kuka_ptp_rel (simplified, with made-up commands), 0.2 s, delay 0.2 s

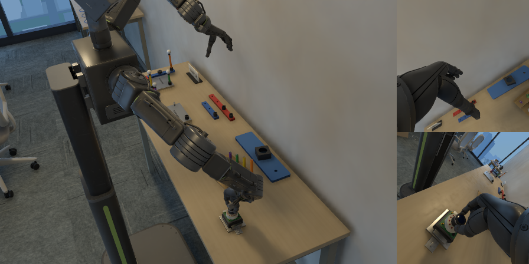R joints 56 79 -109 86 138 -50 -125, 294 -404 73, -1 1 -100, -12 99 1, 11, tips 11 23 105, 15 55 105, 5 38 58, -8 35 52, -18 34 47. L joints 135 16 -114 110 90 -67 93, 474 -15 482, 0 0 -100, -100 0 0, 81, tips 13 10 103, 18 -89 104, 3 -90 105, -11 -90 102, -24 -88 86. Torso joints 877. Base. Camera -116 -1227 1079, 29 76 -58, 90 -42 -9

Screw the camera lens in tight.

R: PTP_REL {A1 0.02, A2 0.01, A3 0.00, A4 0.04, A5 -0.04, A6 0.02, A7 0.05}
R: GRIP(19.0)
R: SET_thumb({thumb_x -1.7, thumb_y -2.5, thumb_z -0.3})
R: SET_index({index_x 2.5, index_y 1.8, index_z 0.1})
